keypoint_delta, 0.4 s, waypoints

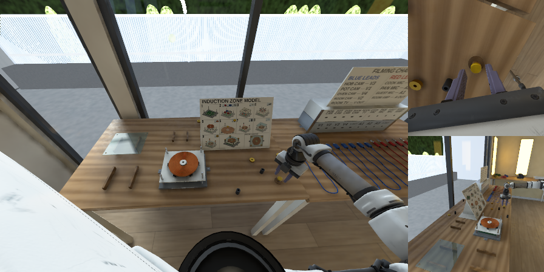R 370 579 345, 0 100 -1, 54 -1 -84, 38. Base. Camera 626, 0 68 73, 100 0 0

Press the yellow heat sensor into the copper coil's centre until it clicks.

R500512500521499469480500532 B500500500
